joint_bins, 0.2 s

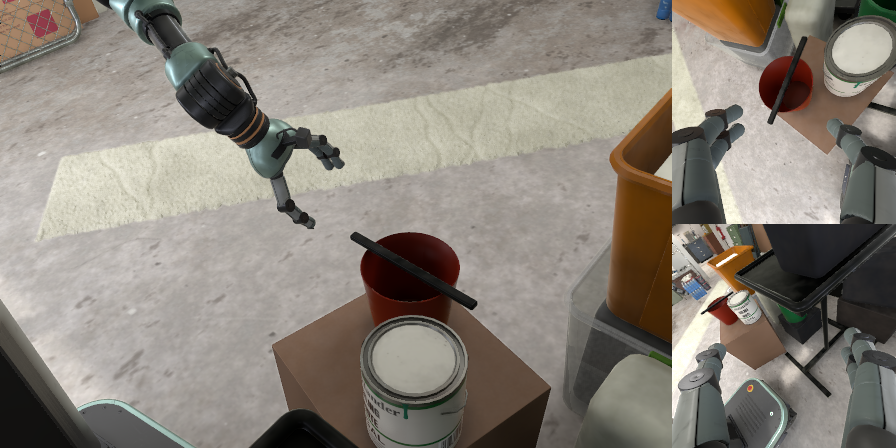R joints -44 63 103 150 -32 -8, 362 -326 910, 55 69 -47, 65 -71 -27, 126, tips 0 -75 146, 12 74 147, -12 74 147. L joints -37 51 123 6 -67 131, 346 464 878, 40 38 -83, 15 -92 -35, 93, tips 0 58 146, 12 -53 147, -12 -53 147. Torso joints 800. Camera 814 -122 1458, -45 60 -66, 84 54 -9

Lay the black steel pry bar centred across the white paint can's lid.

128 128 128 128 128 128 255 128 128 128 128 128 128 128 128 128 150 123 98 160 132 82 159 128 125 128 128 134 128 128 134 128 128
